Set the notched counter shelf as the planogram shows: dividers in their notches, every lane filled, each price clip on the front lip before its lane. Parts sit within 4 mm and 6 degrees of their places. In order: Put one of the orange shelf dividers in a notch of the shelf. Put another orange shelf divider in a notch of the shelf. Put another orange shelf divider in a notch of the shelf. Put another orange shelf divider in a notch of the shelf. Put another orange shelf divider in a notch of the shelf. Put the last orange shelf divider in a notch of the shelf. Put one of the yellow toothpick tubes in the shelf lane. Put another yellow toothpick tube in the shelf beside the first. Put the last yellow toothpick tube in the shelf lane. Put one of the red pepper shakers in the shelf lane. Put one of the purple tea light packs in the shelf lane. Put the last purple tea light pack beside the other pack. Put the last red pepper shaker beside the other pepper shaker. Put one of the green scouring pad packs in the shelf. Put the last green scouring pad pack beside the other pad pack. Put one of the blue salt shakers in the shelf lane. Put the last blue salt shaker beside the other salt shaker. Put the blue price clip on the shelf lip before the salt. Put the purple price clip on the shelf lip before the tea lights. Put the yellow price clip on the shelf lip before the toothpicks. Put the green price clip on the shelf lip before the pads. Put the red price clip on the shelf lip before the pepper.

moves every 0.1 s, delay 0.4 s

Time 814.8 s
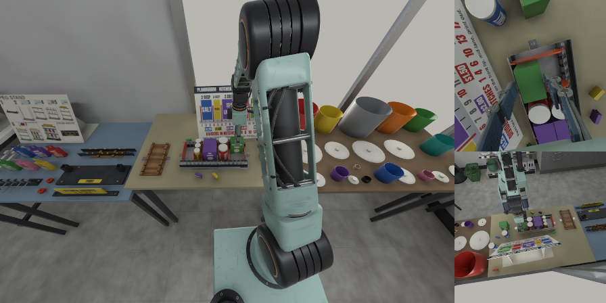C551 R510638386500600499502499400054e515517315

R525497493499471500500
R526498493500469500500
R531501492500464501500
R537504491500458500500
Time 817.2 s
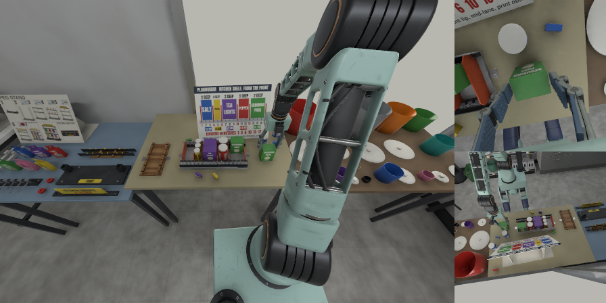C551 R550642377500600500600500506068e542513312

R499475500
R496474497
R477473487
R455474476500501500500
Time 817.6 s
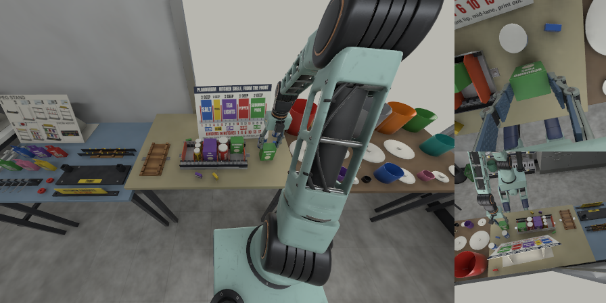C551 R550640376500600500600500506067e542512311

R443479479500502499500
R443487490
R446494504499502500500
R451497514499502501500
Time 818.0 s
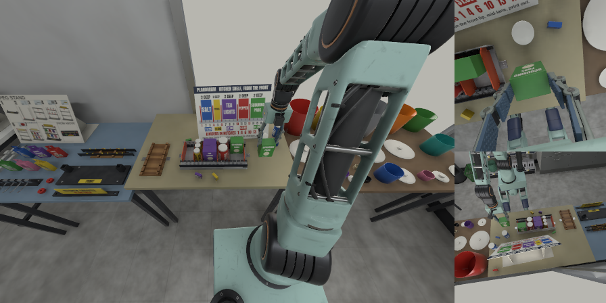C551 R543628372500600500600500505066e539507303

R462501515
R477504512
R489502507
hold
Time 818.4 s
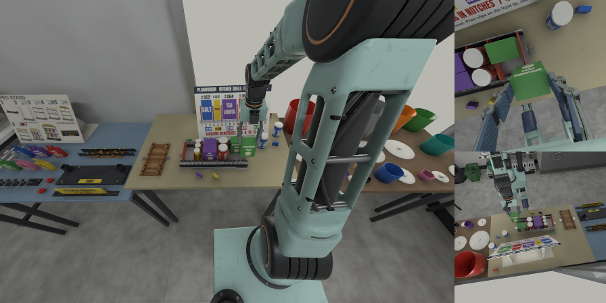C551 R519623370501600500600499503066e531504296

R500500500
hold
hold
hold
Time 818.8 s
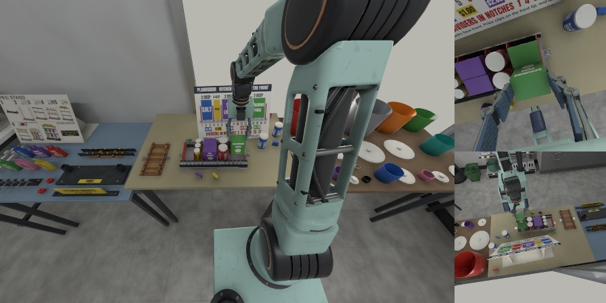C551 R510623374500600500600500502066e527506301

R500509501500501500500
R500520502
R500529502
R500532501
R500526500
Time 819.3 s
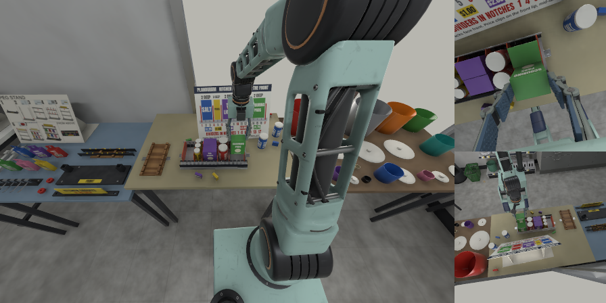C551 R510624373500600500600500502066e528506301

R500516500
R500507500
R500502500500500500510
R500500500500500500504
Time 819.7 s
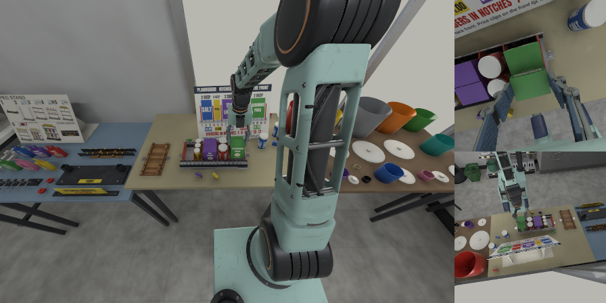C551 R510637374500600499600500501066e527511309

hold
hold
hold
hold
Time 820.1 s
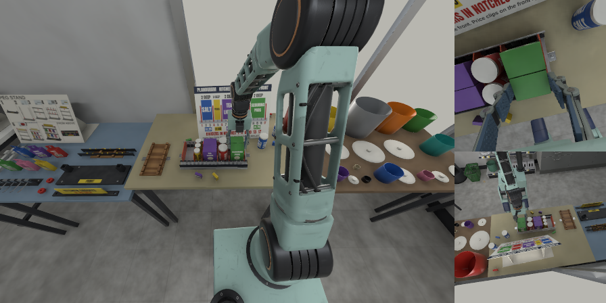C551 R510639374500600500600500501070e526511310

R500491500
R501482500500500500494
R506477503
R512478508
R526486516
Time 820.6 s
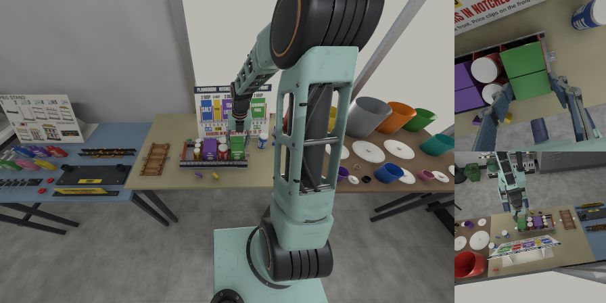C551 R510639374500600499600500501070e526511310

R540496523
R548505528
R549509530
R547512528
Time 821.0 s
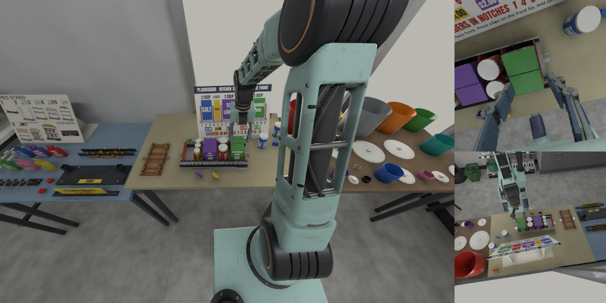C551 R513630377500600500600500502064e528509306

R543513526
R533511520
R521508512
R510503506
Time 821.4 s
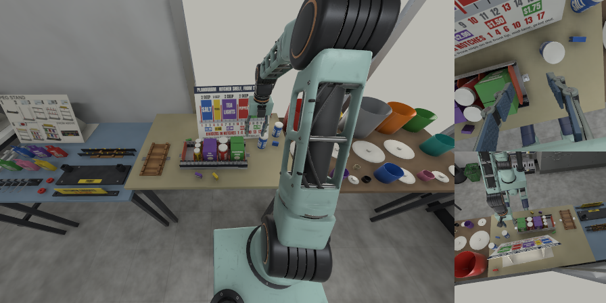C551 R534632389500600499600500501064e535514314

R503501502
hold
hold
R499508500
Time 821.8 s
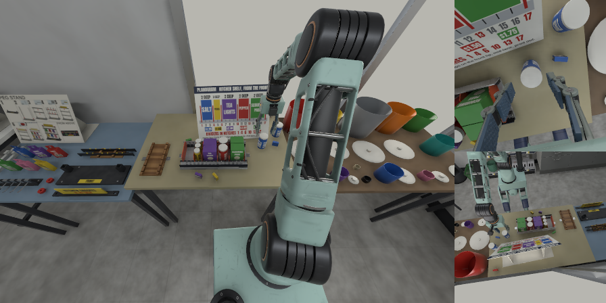C551 R546636397500600499600500501064e541520322

R499516501e504506505
R499517501
R500512500500500500477
R500507499
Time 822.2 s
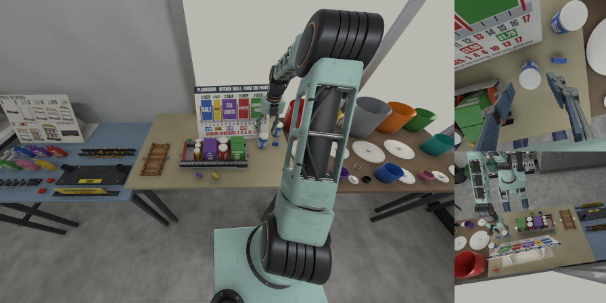C551 R547637397500600500600500501064e541521322

hold
hold
R500498500
R500490500
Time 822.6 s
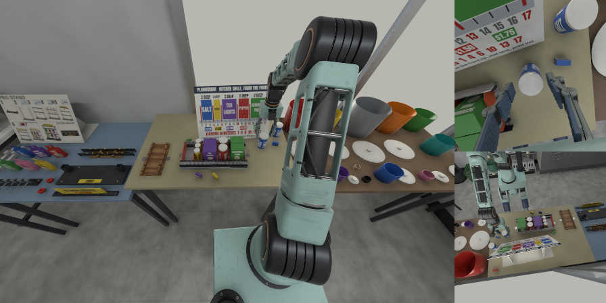C551 R546643397500600499600500501058e542523324

R500478500501500500495
R500464500
R497455499
R481452498
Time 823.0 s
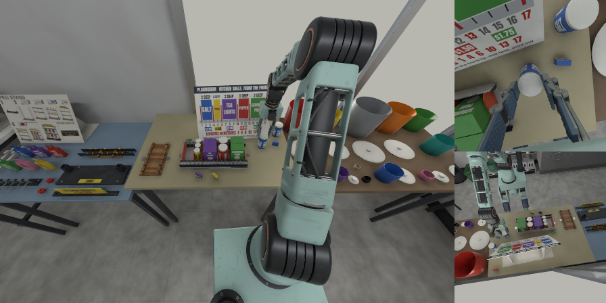C551 R546643397500600499600500501045e542523324

R463457496
R448467494
R443478493
R440487493
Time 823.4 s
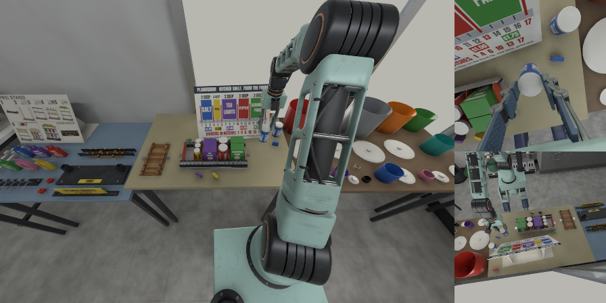C551 R545626397500600501600500501045e541518318

R438492494
R438495494
R438498493
R438500493500500500500
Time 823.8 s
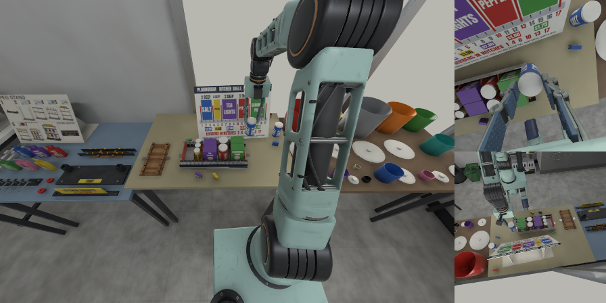C551 R523613394500600500600500502045e533512312

R437502493
R438503494
R438505493
R439508493
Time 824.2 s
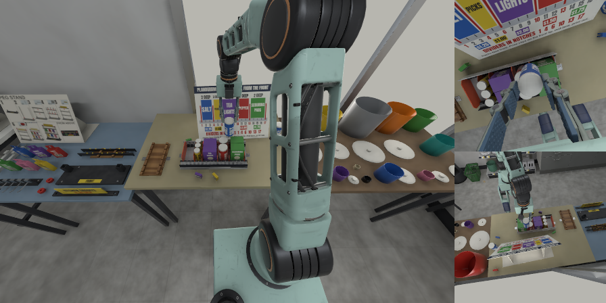C551 R495612390500600500600500502045e524512311

R440510493
R447513494
R458515496
R476517498
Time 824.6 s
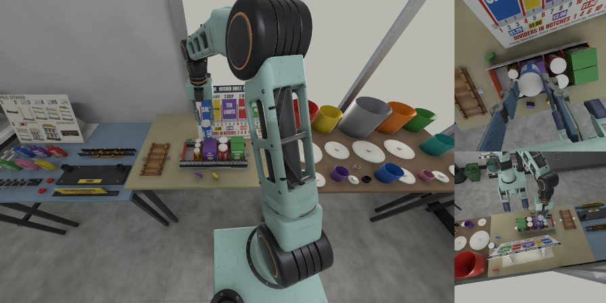C551 R468614387501600500600499501045e512517314

R492517500
R500511500
hold
hold
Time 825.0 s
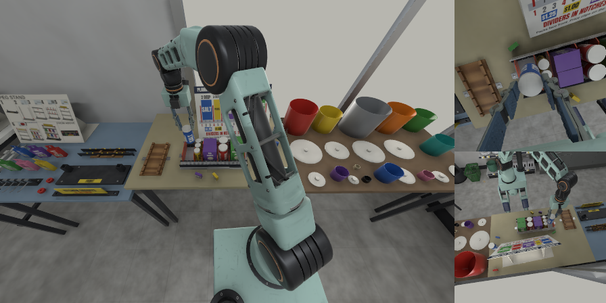C551 R447620384501600499600499501045e500524318

hold
R500510500
R500521500499500501500
R500530500
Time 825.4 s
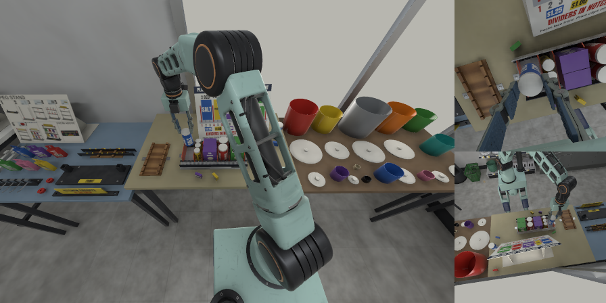C551 R446624384500600500600500501045e499526319

R500533500499500500500
R500527500
R500517500
R500507499
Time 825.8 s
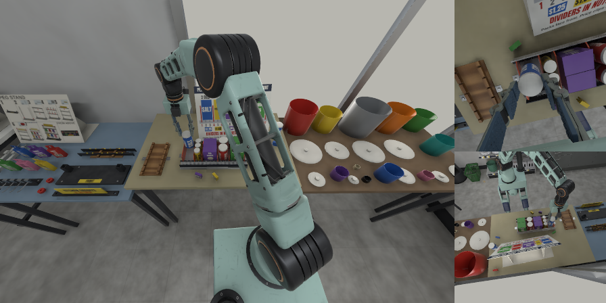C551 R446630384499600499600501501045e498527320

R500502500500500500510
R499502500500500500504
hold
hold
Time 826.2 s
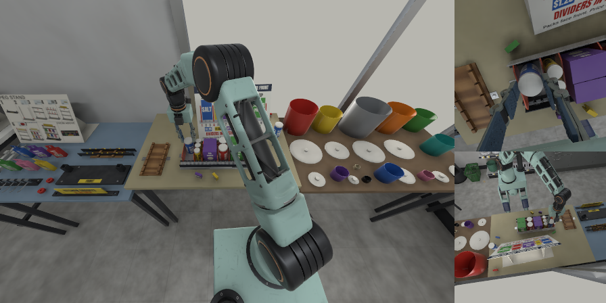C551 R446640384500600498600500501045e497532324

hold
hold
hold
hold
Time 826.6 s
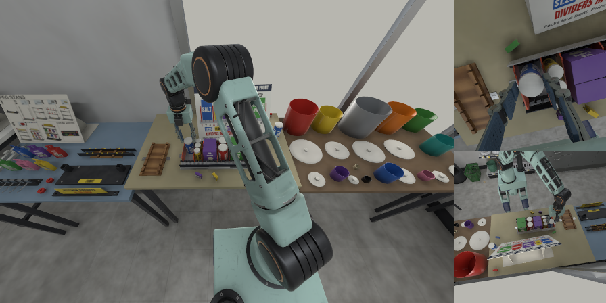C551 R446641384500600499600500501049e496532323

R501490500
R502480500500500500515
R509477501
R520481501
R537486502
R553491504
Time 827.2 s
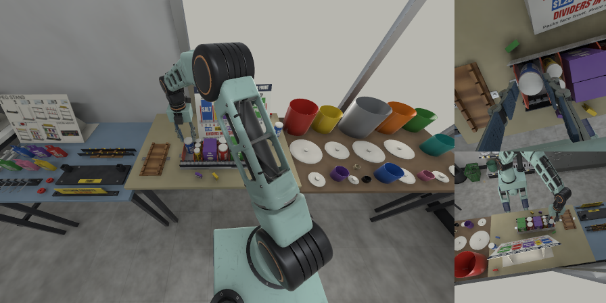C551 R446638384500600499600500501049e497531323

R561496506
R562499507e532487497
R561500508e531490499
R562501510
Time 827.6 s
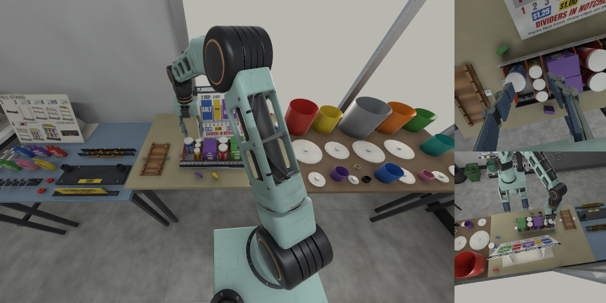C551 R458630385500600499600500501064e503525320

R561502511
R562503513
R561503514
R561504516
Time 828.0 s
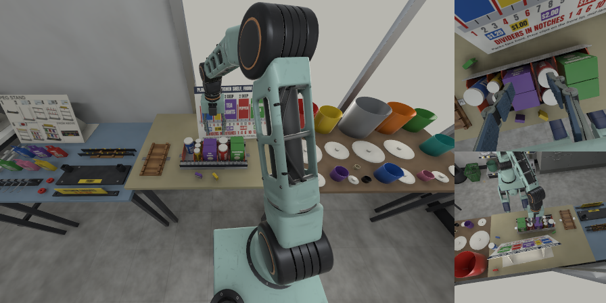C551 R485630389499600499600501501064e517519319

R560504517
R560505519
R559505520501500499500
R558505521
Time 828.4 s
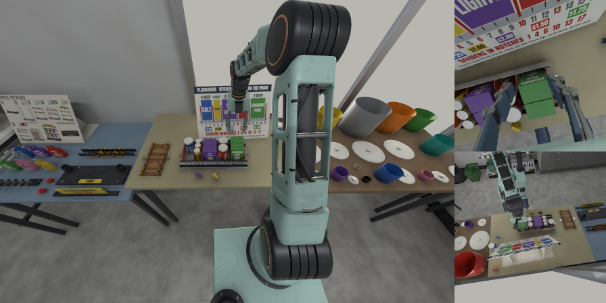C551 R512631395499600499600501501064e528518320

R557505523
R557505524
R556506525
R550505524
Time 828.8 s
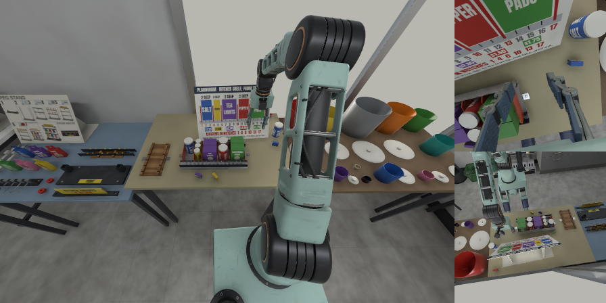C551 R541634405500600499600500502064e541525326

R538504519
R526503513
R512502506
R503500502
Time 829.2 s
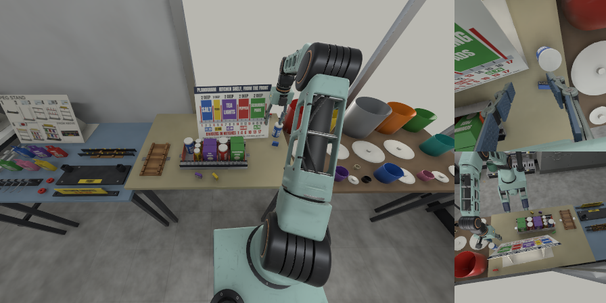C551 R562636415500600499600500502064e549534333

hold
hold
R499508502500500500496
R499516504
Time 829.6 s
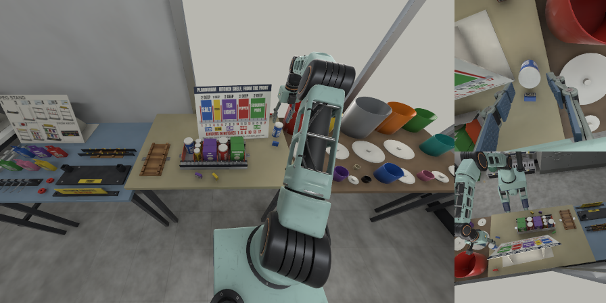C551 R572637420500600500600500501064e554543337

R500518503
R500513502501499500482
R500507500
R500502500500500500500
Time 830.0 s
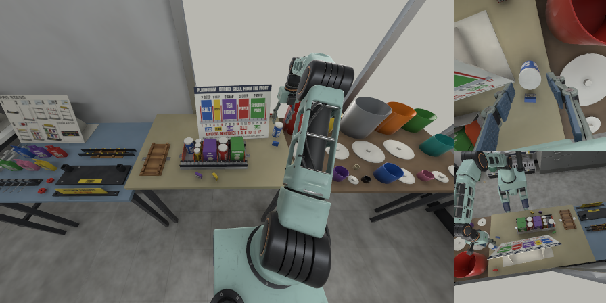C551 R572639421500600500600500501061e554544338

hold
R500498500
R500490500500500500495
R500479500
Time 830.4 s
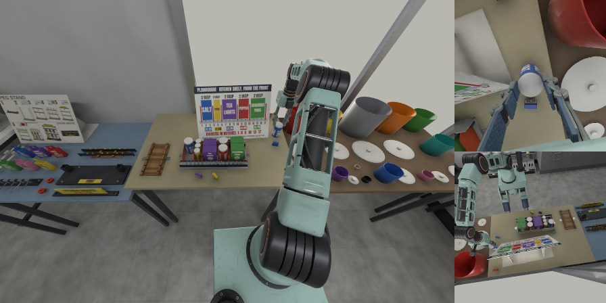C551 R572644421500600500600500502045e555546339

R499468500
R497462497
R484461483
R469465468
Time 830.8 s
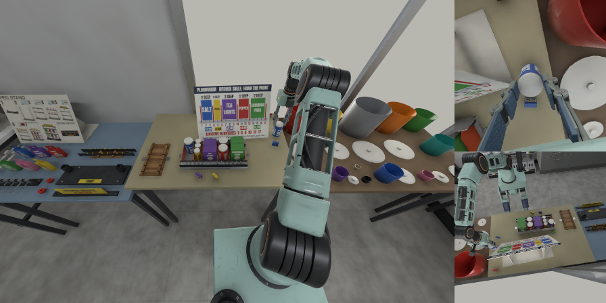C551 R572641421500600500600500502045e554546339

R460470461
R458479460
R455487461
R452489463
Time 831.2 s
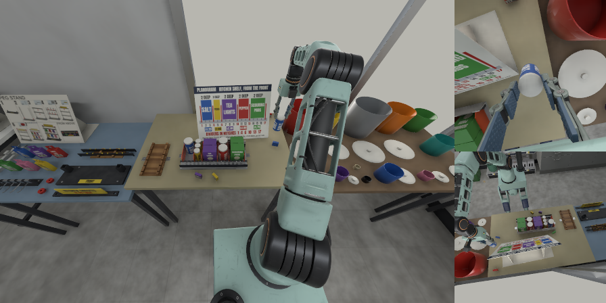C551 R567626416500600500600500502045e552537333

R450491466
R449494468
R447496470
R446496473
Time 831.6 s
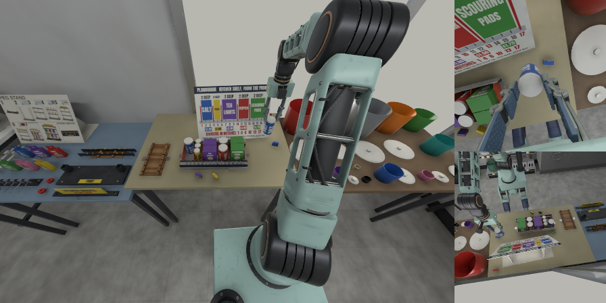C551 R546616397500600501600500502045e541514314

R445497475
R443498478500500500500
R442500482e487498493
R442501484
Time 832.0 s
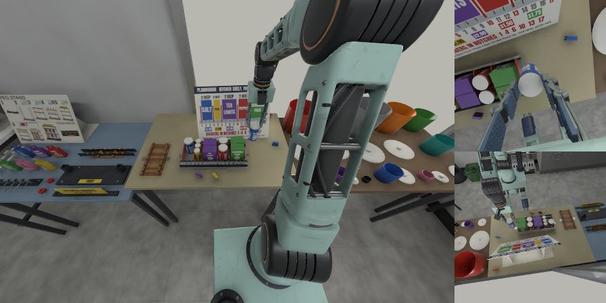C551 R526614385500600500600500502045e535509306

R442501488
R440502490
R440504493
R440504496
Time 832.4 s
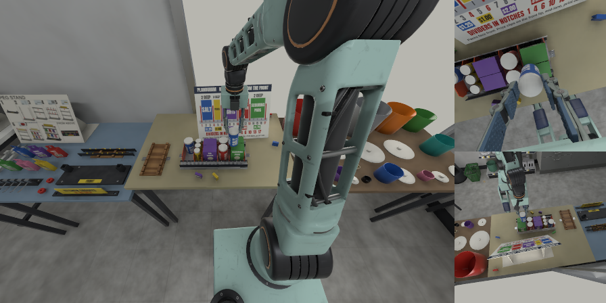C551 R501614375501600501600499502045e528505300

R440505499
R440507501
R446510503
R457512503
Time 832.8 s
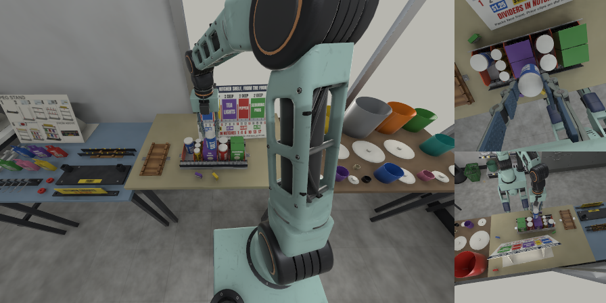C551 R475615370501600500600499502045e519508302

R475515502
R491517501
R499511501
hold
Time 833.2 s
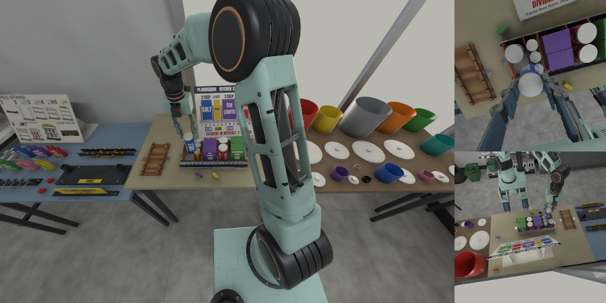C551 R451619370501600499600499502045e507515310

R501499500
hold
hold
hold
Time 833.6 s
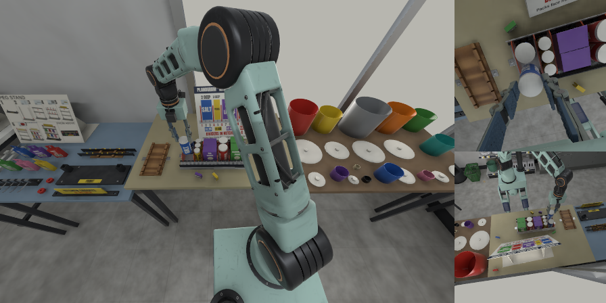C551 R446625371500600500600500502045e503519313

R501509503
R501520505499500500500
R501530503
R500533501
R500527500
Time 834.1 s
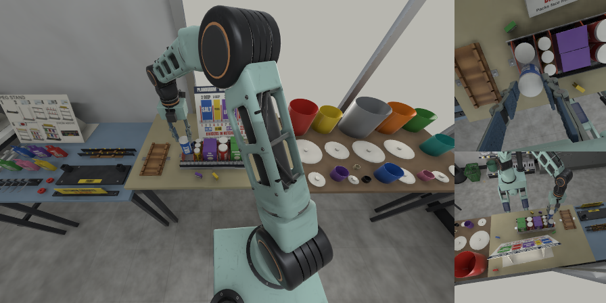C551 R446624371500600500600500502045e503519313

R500517500
R500507500
R500503500500500500510
R500503500500500500503
